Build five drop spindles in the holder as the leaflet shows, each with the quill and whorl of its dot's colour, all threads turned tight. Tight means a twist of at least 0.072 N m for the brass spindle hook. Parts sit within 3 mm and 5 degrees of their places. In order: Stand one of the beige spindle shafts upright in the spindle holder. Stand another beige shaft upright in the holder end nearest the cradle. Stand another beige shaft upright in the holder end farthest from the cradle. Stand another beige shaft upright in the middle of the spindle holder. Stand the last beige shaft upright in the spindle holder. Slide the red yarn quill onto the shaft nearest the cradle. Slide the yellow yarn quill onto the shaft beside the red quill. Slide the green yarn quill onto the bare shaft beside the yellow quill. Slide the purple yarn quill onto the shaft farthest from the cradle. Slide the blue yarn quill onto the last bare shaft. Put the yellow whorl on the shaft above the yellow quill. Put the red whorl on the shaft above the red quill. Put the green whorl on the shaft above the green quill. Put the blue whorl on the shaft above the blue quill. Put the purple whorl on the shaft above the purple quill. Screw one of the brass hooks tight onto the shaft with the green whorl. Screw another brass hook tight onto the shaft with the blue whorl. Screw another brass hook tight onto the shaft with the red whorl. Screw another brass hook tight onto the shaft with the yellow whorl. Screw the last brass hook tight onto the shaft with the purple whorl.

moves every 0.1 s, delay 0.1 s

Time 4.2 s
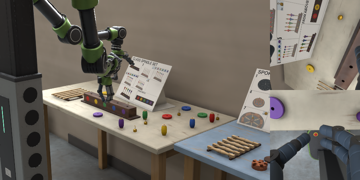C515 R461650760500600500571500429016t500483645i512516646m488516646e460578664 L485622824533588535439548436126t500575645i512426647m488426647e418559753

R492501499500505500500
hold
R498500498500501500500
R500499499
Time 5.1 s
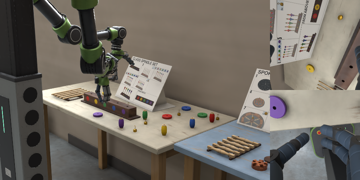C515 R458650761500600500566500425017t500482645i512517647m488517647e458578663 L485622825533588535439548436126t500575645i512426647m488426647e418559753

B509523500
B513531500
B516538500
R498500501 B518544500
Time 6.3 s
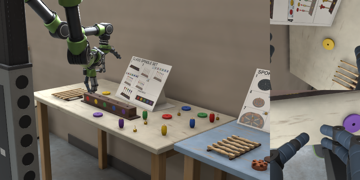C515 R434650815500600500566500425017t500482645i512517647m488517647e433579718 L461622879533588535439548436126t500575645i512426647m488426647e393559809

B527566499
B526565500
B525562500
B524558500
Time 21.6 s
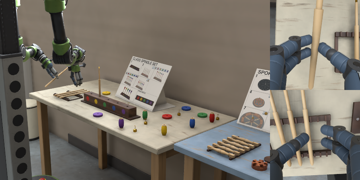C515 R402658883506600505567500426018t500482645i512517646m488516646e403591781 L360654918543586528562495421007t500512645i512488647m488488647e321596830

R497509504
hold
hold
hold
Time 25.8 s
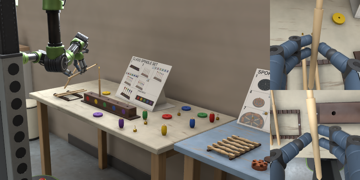C515 R417628852514596524572506431007t500487645i512512647m488512646e399596748 L394646897572558539553491416007t500512645i512488647m488488647e315594812

R538463460509497492500 L551484456511502482500
R541466461509497492500 L548483453512502482500
R545471462510498491500 L543483447513501483500
R548476462511498491500 L537483443513501483500
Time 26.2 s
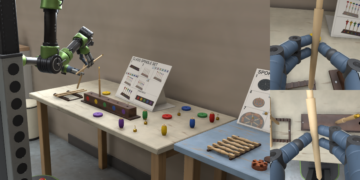C515 R431615839522591535575507435007t500487645i512512647m488512646e393594737 L413640882582536544549492413007t500512645i512488647m488488647e307593809

R551483463511498490500 L531484439513500484500
R554489464512498489500 L526486438512500485500
R555497465512499488500 L523492440511499487500
R556503466513500488500 L520498446510500489500
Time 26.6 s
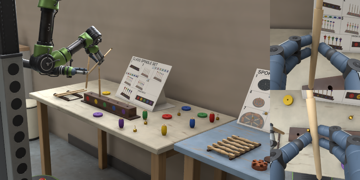C515 R449609827531582549578508438007t500487645i512512647m488512646e384593736 L424633861587513548549497413007t500512645i512488647m488488647e297592814

R555510466514500487500 L515505459507500492500
R553515465515500486500 L510509472505500495500
R547519464516501484500
R539521463516502484500 L502503494
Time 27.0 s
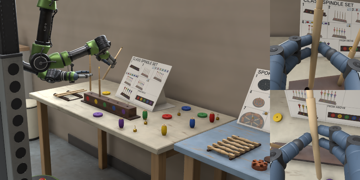C515 R469613816542566562579507440007t500487645i512512647m488512646e379593743 L429635848587501549549500413007t500512645i512488647m488488647e297593823

R530522464516503483500
R524522465516503483500
R519523466516503483500
R516524466516502484500
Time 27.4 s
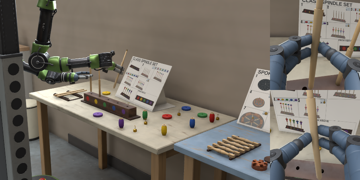C515 R480620803554543572579504439007t500487645i512512647m488512646e377593749 L430635847587501549549500413007t500512645i512488647m488488647e298593824

R513525466516503484500
R511525467515503484500
R508524470514503485500
R506523474512502486500
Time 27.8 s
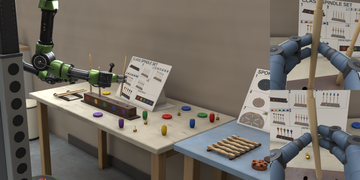C515 R485628792562517576578501437007t500487645i512512647m488512646e382594754 L430635847587501549549500413007t500512645i512488647m488488647e298593824

R504520480510502490500
R503517486507502493500
R501511493
hold
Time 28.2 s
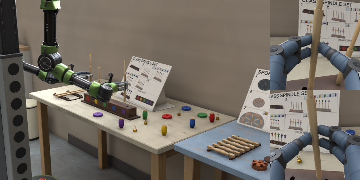C515 R487635785565501576576500435007t500487645i512512647m488512646e390595754 L430635847587501549549500413007t500512645i512488647m488488647e298593824

hold
hold
hold
hold
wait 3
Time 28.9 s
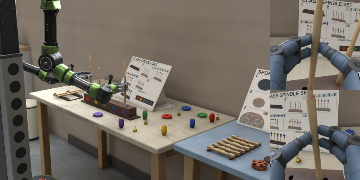C515 R487636785565500576576500435007t500487645i512512647m488512646e391595754 L430635847587501549549500413007t500512645i512488647m488488647e298593824

R506506497501500499500 L498506506501500499500
R511513494502500498500 L497512512502500498500
R512517494 L498518512
R506520497 L500519506
R501526499 L500526502
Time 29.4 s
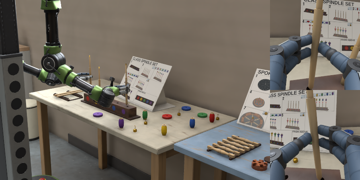C515 R490639784565498576576500435007t500487645i512512647m488512646e396596752 L429639850587499549549501413007t500512645i512488647m488488647e300593823

R499532500 L499532500
R499531500 L498532500
R499525500 L499526500
R499515500 L499515500
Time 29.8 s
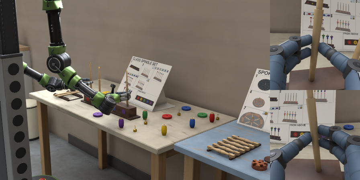C515 R490649784565497576576500435007t500487645i512512647m488512646e404596750 L429649851587498549549501413007t500512645i512488647m488488647e307595824

hold
hold
Ri500492497m500494499
hold
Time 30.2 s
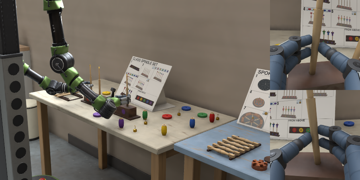C515 R490653784565498576576500435007t500487645i512512647m488512646e407595749 L429653851587498549549501413007t500512645i512488647m488488647e310595825

L499500499
hold
R499500499501499500500t500504499i500496499m500497499 Lt500496498i500504498m500504498
Rt500501500i500500501m500500499 Lt500501500i500501500m500501500
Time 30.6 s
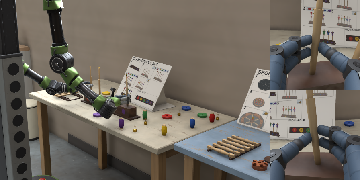C515 R490653784565498576576500435007t500487645i512511646m488512647e407595749 L429653851587498549549501413007t500512645i512488647m488488647e310595825

Rt500499500i500502500m500502500 Lt500502500i500498500m500498500
R500499500t500497500i500503500m500503500 Lt500502500i500497500m500497500
Rt500496500i500504499m500504500 Lt500503500i500496500m500496500
Rt500492500i500507500m500508500 Lt500507500i500492500m500492500
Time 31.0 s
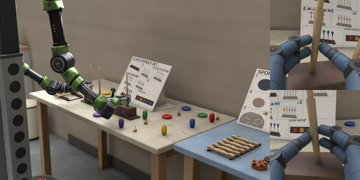C515 R490653783564497576576500436011t500486645i512513647m488514647e408595748 L429653851587499549549501413011t500515646i512487647m488487647e310595825

Rt500494500
Ri500505500 Lt500505500
hold
Rm500500499
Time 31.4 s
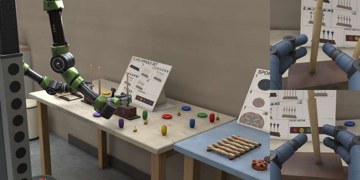C515 R490653784564497576576500436025t500479645i512520647m488521647e408595748 L429653850587499549549501413024t500521646i512480647m488479647e310595825

R494499494 L495499498
R486499485 L488500494
R477497482497500503500 L483500491
R470491490492499508500 L483500491
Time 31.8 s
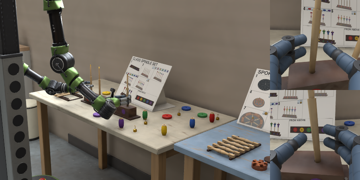C515 R489653782564498576576500436025t500478645i512521647m488521646e407595748 L428653850587499549549501413026t500522646i512479647m488479647e309595825

R469488502488497513500 L488499494
R472487512485497515500 L493499497
R478489519484496516500i500499500
R482490523484496516500t500504499i500496499m500498500
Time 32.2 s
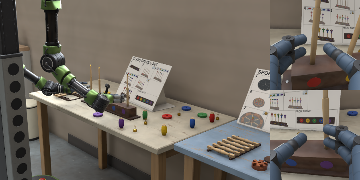C515 R479650780562515577578502437025t500478645i512521647m488521646e392595754 L424653847587499549549501413026t500522646i512479647m488479647e305594824

R485491526485496517500t500503500i500496500
R487491527485496517500t500501500i500498500m500499500
R487492529486496517500t500504499i500497499m500497499
R487491531486496517500t500499500i500499500m500501500
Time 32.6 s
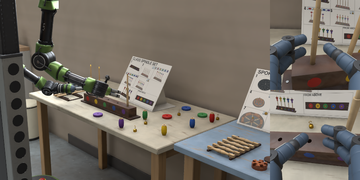C515 R473648789552542574580506440021t500481645i512518647m488519646e380593755 L424653847587499549549501413026t500522646i512479647m488479647e305594824

R486492532485496517500t500503499i500497499m500498499
R483491533485495517500t500500501i500500501m500499501
R479491533485496517500t500501500i500499500m500499500
R473490534485496517500t500504499i500497499m500497500
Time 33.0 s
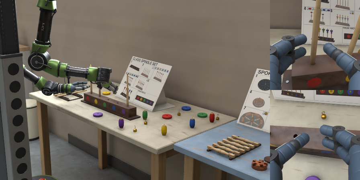C515 R468646800538564567581512443017t500483644i512516646m488518646e377593750 L424653847587498549549501413026t500522646i512479647m488479647e305594824

R466489535485497517500t500500501i500499500m500501500
R458489536485498517500t500499501i500501501m500500501
R452488537485499516500i500502501m500500501
R448488538486499514500
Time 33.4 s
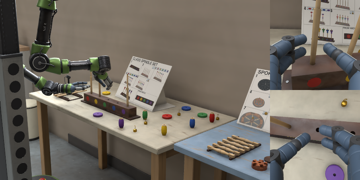C515 R457643812521582554580517443016t500483645i512515646m488518646e378593743 L424653847587499549549501413026t500522646i512479647m488479647e305594824

R447488540487500512500t500499500i500501500
R448488541488501510500
R449488544489502508500
R451489546491502506500
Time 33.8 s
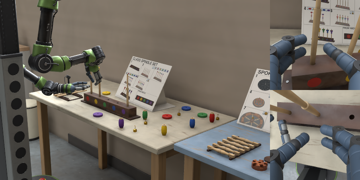C515 R438639825508592538577518439018t500482645i512517647m488517647e383593736 L424653847587498549549501413026t500522646i512479647m488479647e305594824

R453492549491503505500
R455494551492503504500
R458497554492503503500
R462501557492503503500
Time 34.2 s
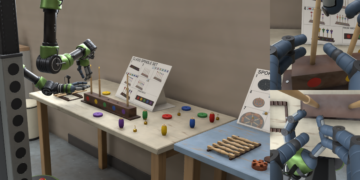C515 R422636841504596526574515435018t500482645i512517647m488517647e394595738 L424653847587499549549501413026t500522646i512479647m488479647e305594824

R466507559492503503500
R469511560492503502500
R472517559492503502500
R474522558493503502500
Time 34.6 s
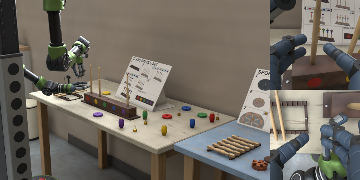C515 R409638861502599516572510431018t500482645i512517647m488517647e401595756 L424653847587499549549501413026t500522646i512479647m488479647e305594824

R476528556493503502500
R477533553493503501500
R479537546494503501500
R482538538495503501500
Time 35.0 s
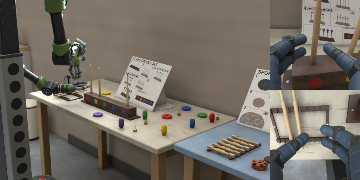C515 R400647881500600506569504428018t500482645i512517647m488517647e403591779 L424653848587499549549501413026t500522646i512479647m488479647e305594824

R487534528497502501500
R492527517498501500500
R496518508
hold
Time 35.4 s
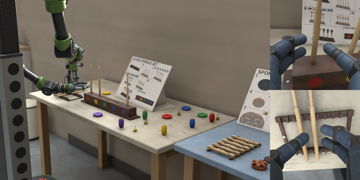C515 R394659893500600500567500426018t500482645i512517647m488517647e402585795 L424653848587499549549500413026t500522646i512479647m488479647e305594824

R500503500
hold
hold
hold
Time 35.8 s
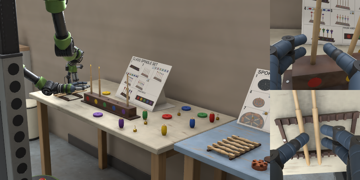C515 R394662893500600500567500426018t500482645i512517647m488517647e402584796 L424653848587499549549501413026t500522646i512479647m488479647e305594824

hold
R500499498
hold
hold
R500499498
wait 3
R495509494
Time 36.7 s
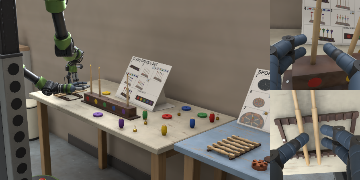C515 R394662893500600500567500426018t500482645i512517647m488517647e402584796 L424653848587499549549501413026t500522646i512479647m488479647e305594824

R490519489
R489529487499500500500
R492531491
R496528495
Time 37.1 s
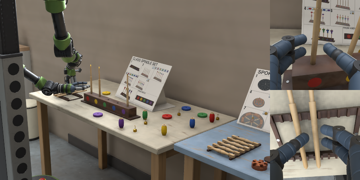C515 R391669890500600500567500426018t500482645i512517647m488517647e401585795 L424653848587499549549501413026t500522646i512479647m488479647e305594824

R498520498
R499511498
R500504499
hold
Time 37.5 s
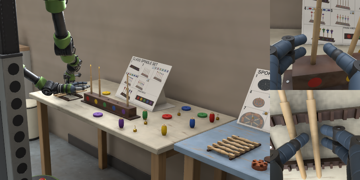C515 R390676889500600499567500426018t500482645i512517647m488517647e401583798 L424653848587499549549500413026t500522646i512479647m488479647e305594824

Rt500504500i500495500m500495500
Rt500505500
Ri500495500m500494500
Rt500505500i500494500m500494500
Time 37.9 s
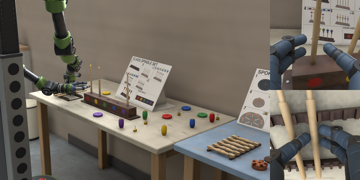C515 R390676889500600500567500426011t500485645i512513647m488513647e401583798 L424653848587499549549501413026t500522646i512479647m488479647e305594824

Rt500499500i500494500m500499500
Rt500503499i500498499m500497499
Rt500506497i500496497m500495497
Rt500510496i500494497m500493497
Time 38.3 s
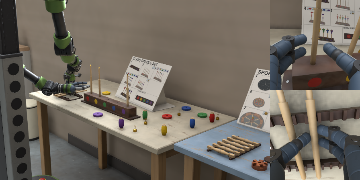C515 R391676889500600500567500426009t500486646i512511647m488512647e401583798 L424653848587499549549501413026t500522646i512479647m488479647e305594824

Ri500494497
hold
hold
R500486499
R504473499500501499500
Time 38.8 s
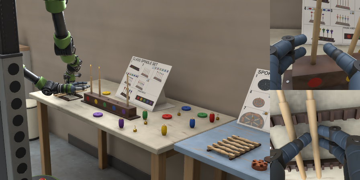C515 R390676889500600500567500426007t500487645i512511646m488511647e401583798 L424653848587499549549501413026t500522646i512479647m488479647e305594824

R518462498500501496500
R535460497500501492500
R550463496501501489500
R558469495501501487500 L500500499
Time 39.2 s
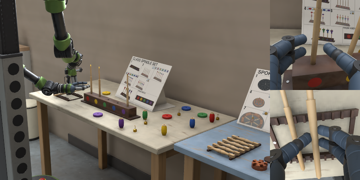C515 R396665889504600500566497425007t500487645i512511646m488511647e402586793 L423653848587498549549501413026t500522646i512479647m488479647e305594824

R561474493501502486500
R562476492501502486500 L499500499t500496500i500504500m500504500
R561475489501502485500 L495499500498500503500t500496499i500504499m500504499
R560474486502502485500 L491499502495500507500t500497500
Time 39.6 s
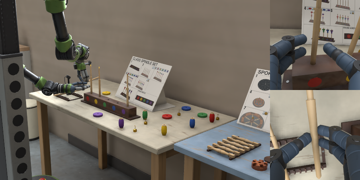C515 R417655888519598501564488424007t500487645i512511646m488511647e405588789 L424653848587499549549501413025t500522646i512479647m488479647e305594824

R559474481503502484500 L486499506491500512500t500497499i500503499m500503499
R557473477504502484500 L483499511488500515500t500501500i500501500m500501500
R554473472505502484500 L481499516487500517500t500497499i500502499m500502499
R552472469505502484500 L482499520487499518500t500500501i500500501m500500501
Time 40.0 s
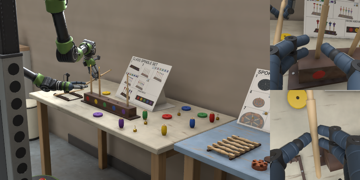C515 R438647882537593504559480422007t500487645i512511646m488511647e408590782 L420653849587513548549498413018t500518645i512483646m488483646e297592821

R549472464506502484500 L484500522487499519500
R546471460506502484500 L485500524486498519500i500499501
R542471455507501484500 L485501527486498519500
R538470452507501484500 L484501527487498520500
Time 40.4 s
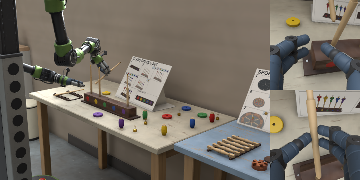C515 R456637871553584510553476419007t500487645i512511646m488511647e407593770 L414653857581539544550495413018t500518646i512483647m488483647e293590813

R533471448508501484500 L484501528487498520500
R528471445508501484500 L484501528487497520500m500500499
R523474442509501484500 L484501529487497520500
R517477439509501483500 L484501530487497520500
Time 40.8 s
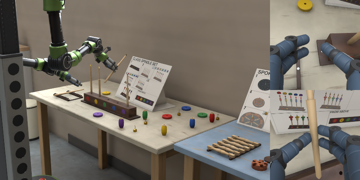C515 R469626854568572517548474416007t500487645i512511646m488511647e402596754 L408654866568563538553493416018t500518646i512483647m488483647e298591809

R509483438510500481500 L484500530487497520500
R500489439511500480500 L484500530487497520500
R491497445513499480500 L483500530487497520500
R484503453514498481500 L483500530488497519500
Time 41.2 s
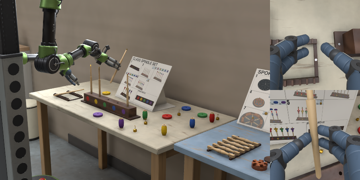C515 R474619833581554524543476413007t500487645i512511646m488511647e388593733 L402655877550582528558492419018t500518646i512483647m488483646e307594813

R483508467513498484500 L485500525490497516500
R484510479511498488500 L488501520492498513500
R486510488509498491500 L491501516494498511500
R487511491508497492500 L492501515495498510500
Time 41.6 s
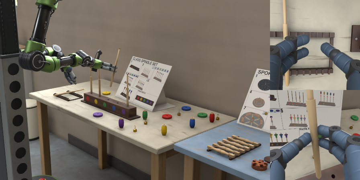C515 R469620821588533534541482411007t500487645i512511646m488511647e376586718 L396656886532593517562493421018t500518646i512483647m488483646e316595821

R489510494508497493500 L493501513495499509500
R491509495507498494500 L493501511495499508500
R491509498506498495500 L494501510496499507500
R491510498506498496500 L495501510497499507500
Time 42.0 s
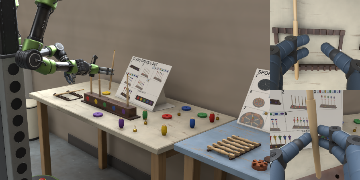C515 R466624819589522539542487410007t500487645i512511646m488511647e373584715 L394656890521597512563495423018t500518646i512483647m488483646e321596827

R490510499506497496500 L494502509497499507500
R491509499506497496500 L494501510496499507500
R488512501508496494500 L492503512495498508500
R485517503511496493500 L491506516494498510500
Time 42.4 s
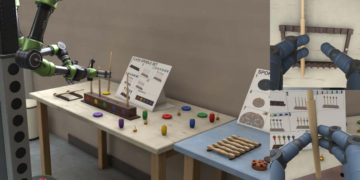C515 R462627818589515543545491411007t500487645i512511646m488511647e374584714 L391657894513599508565497424018t500518646i512483647m488483646e324595832

R485520503512496493500 L491510515494498510500
R489519502510497494500 L494513512496499508500
R494513501506498496500 L496511506
R496507500503499498500
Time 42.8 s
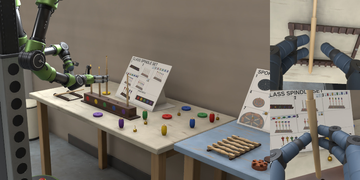C515 R458634820587503548548499413007t500487645i512511646m488511647e377586716 L388660899502600501567499425018t500518646i512483647m488483646e329594839

L498501499500500501500
hold
hold
R506506494 L495509495
